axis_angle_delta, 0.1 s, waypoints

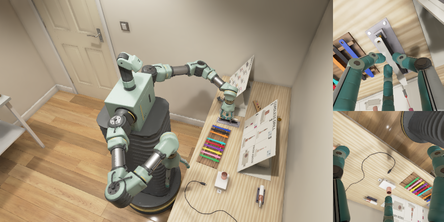R 343 -302 1067, 0 0 -100, 0 100 0, 142, tips 0 -82 147, 71 41 147, -71 41 147. L 555 302 860, 0 0 -100, 10 100 0, 15, tips 0 17 147, 12 -7 146, -13 -9 146. Base. Camera 560 -822 2101, -26 63 -73, 95 30 -8

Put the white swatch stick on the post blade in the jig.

right position: 0.0 0.0 0.0
left position: 0.0 0.0 -0.7; rotation: 0.01 0.03 1.00 3.0; gripper: 0.0; thumb: 0.0 -0.5 -0.2; index: -0.1 0.3 -0.1; middle: 0.1 0.2 -0.1
base: -0.1 0.0 0.0
